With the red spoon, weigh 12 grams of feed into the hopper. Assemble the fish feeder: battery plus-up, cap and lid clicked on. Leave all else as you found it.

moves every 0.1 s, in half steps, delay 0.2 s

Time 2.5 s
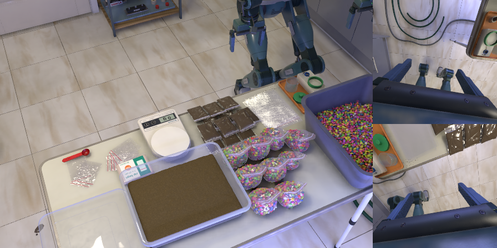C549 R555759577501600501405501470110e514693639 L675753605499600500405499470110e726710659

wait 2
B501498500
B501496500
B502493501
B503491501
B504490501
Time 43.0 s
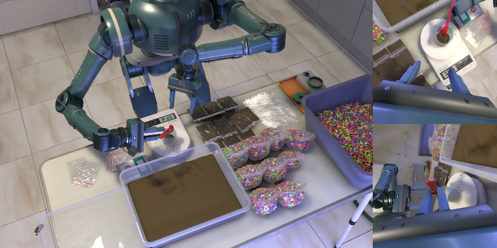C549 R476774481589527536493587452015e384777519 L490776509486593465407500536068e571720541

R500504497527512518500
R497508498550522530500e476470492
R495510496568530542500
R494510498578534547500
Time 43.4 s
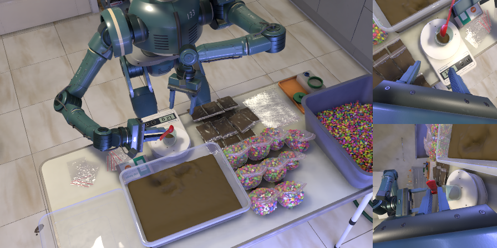C549 R476774481589530535483592465015e382776519 L490776509486593465407500536068e571720541

R494510495575534547500
R499506474554526534500
R506498449531516519500
R516494427514506508500
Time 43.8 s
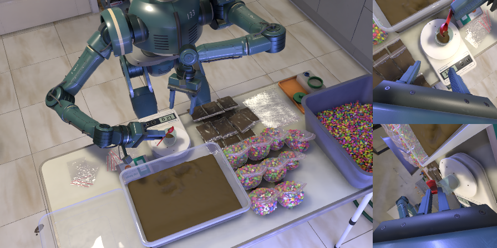C549 R475776479585541533450584522015e378768516 L490776509486593465407500536068e571720541

R521492413
R523490407
R522490406
R522488409488496493500
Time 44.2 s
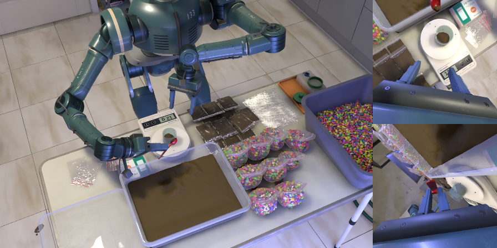C549 R478775466584542534447578533015e388767506 L490776509486593465407500536068e571720541

R524488415472490484500
R524486435446476469500
R520484460422466453500
R515482481410464446500
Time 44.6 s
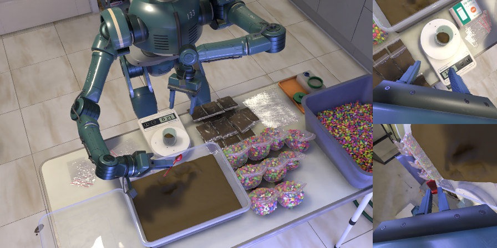C549 R483773445585540534453586518015e406762495 L490776509486593465407500536068e571720541

R509482492408466445500e517502498
R503484502413468449500
R501486508419474451500
R498492509438482463500
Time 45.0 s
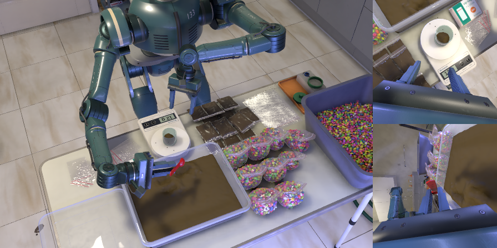C549 R486769441589529534487590459015e414761493 L490776509486593465407500536068e571719541

R498496506460488477500
R499496504481492488500
hold
hold
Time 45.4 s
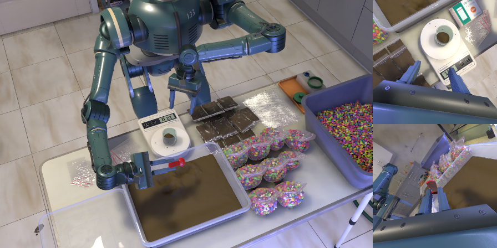C549 R486767442591520536517561423015e415764494 L490777509486593465407500536068e571719541

hold
hold
hold
hold
R499498502491500496500
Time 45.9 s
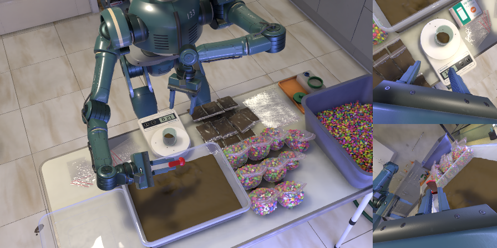C549 R486767443591519537520559422015e415764494 L490776509486593465407500536068e571719541

R498492503482498491500
R496488505471494483500
R497484508464492478500
R498488506469494481500
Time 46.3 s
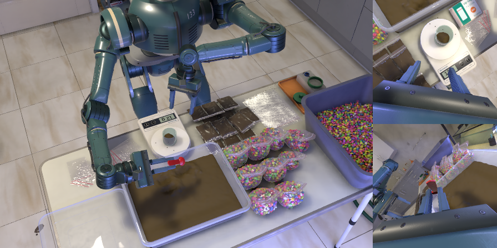C549 R485766443592518536523551417015e415764494 L490776509486593465407500536068e571719541

R499490504478496486500
R500496503489498492500
R499498502497498498500
hold
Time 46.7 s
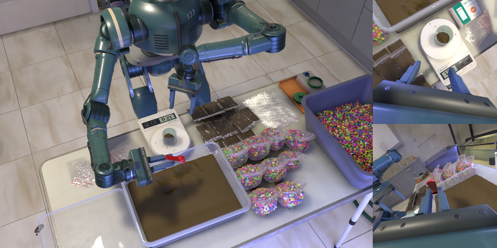C549 R485764444592514536531531410015e415766495 L490776509486593465407500536068e571719541

hold
hold
hold
hold
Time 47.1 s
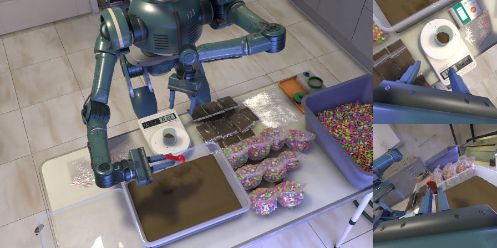C549 R485763444592513537532529410015e415766495 L490776509486593465407500536068e571719541

hold
hold
R502500497512504507500
R502502494528508516500
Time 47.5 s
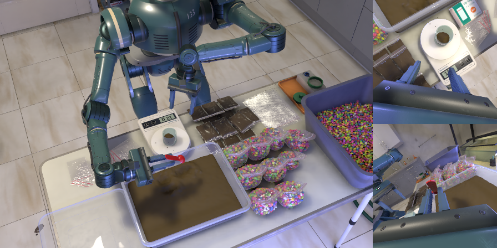C549 R485763444592513537532529410015e415766495 L490776509486593465407500536068e571719541

R503504490553512530500
R503506487573518543500e491476488
R494508491585522550500
R476510499588526550500
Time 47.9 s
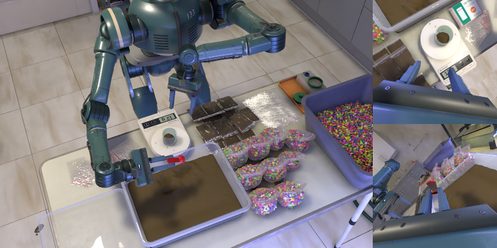C549 R486764443592518536519558421015e414765495 L490777509486593465407500536068e571719541

R443510512585530550500
R412508526581532549500
R395506535576534548500e398490535
R391506540575534547500e398478538
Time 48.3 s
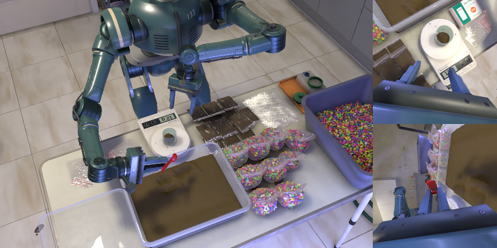C549 R477766443589531533478593471015e407762495 L490776509486593465407500536068e571719541

R389510543572534545500
R388516545568534542500
R388524545565536537500 L498500493503496500500
R389530546560538533500 L493502487506492499500
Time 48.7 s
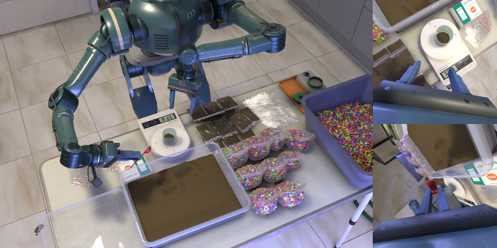C549 R453768452584544531447580530015e386758503 L490777509486593465407500536068e571719541

R391532547557540534500 L488504476512486497500
R392530549557540534500 L484504468518480496500
R394530550556538532500 L480502460521476496500
R394530550551536529500 L479502459521474496500
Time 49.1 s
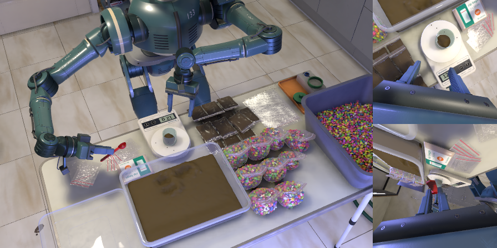C549 R432773461581552529445547569015e367750517 L488777506489595469405499530068e568720539

R400538545539526522500 L477504457522474497500
R408550538523516515500 L477504457522474497500
R415562533511508508500 L479504459521476496500
R423564529 L481502463518478496500
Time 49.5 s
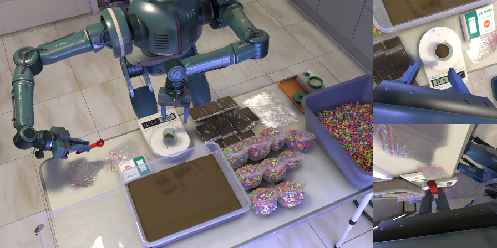C549 R408782472576558529461504592015e357731527 L483778496497599486400498509068e556720534

R443552522 L485502473514484498500
R462534516 L491500483508488499500
R481516508
R493506502
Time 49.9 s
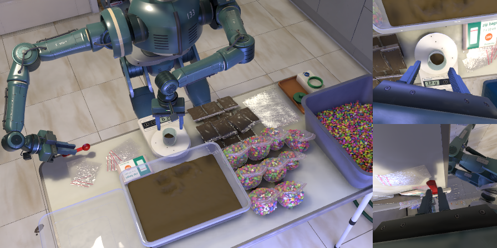C549 R393794477576559529464501593015e356727528 L479778489500600499400500495068e544722531

hold
hold
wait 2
R501506498 L498510499
R501514498 L498524499
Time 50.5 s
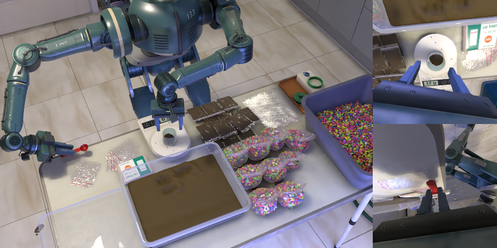C549 R392795478575559529463501593015e356728528 L479778489500600499400500493068e542722530

R500522497 L498536499502500501500
R500524497 L497542500
R501520498502500501500 L497536500
R500514500 L500526500
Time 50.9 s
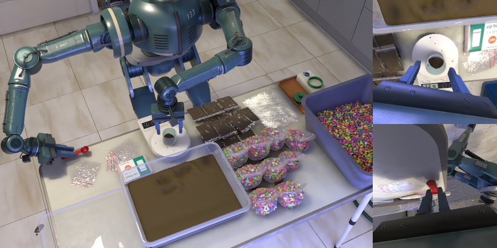C549 R392799478575559529463501593015e356731528 L479784488500600500400500493068e542725530

R500508500500500500500 L500512500
R500504500
hold
R500500500500500500512 L500500500500500500480
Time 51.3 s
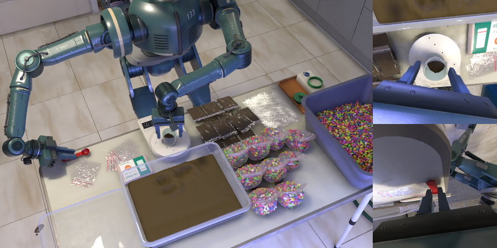C549 R392801478575559530463500593015e357734528 L479788488500600500400500493068e541728530

hold
hold
hold
hold
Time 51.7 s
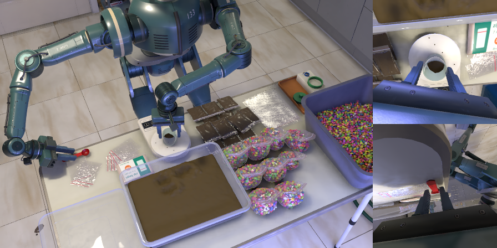C549 R392801478575559530463500593027e357734528 L479788488500600500400500493052e541728530

hold
R500498500 L500500500500500500496
R500488500
R500474500 L500498500
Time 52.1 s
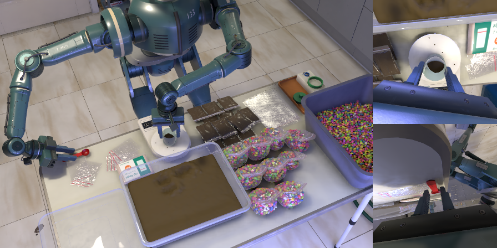C549 R392801478575559530463500593027e357734528 L479788488500600500400500493051e541728530

R494452501 L500486500
R490434500 L503472502
R482428501 L517470508
R476432502 L536478515500496500500
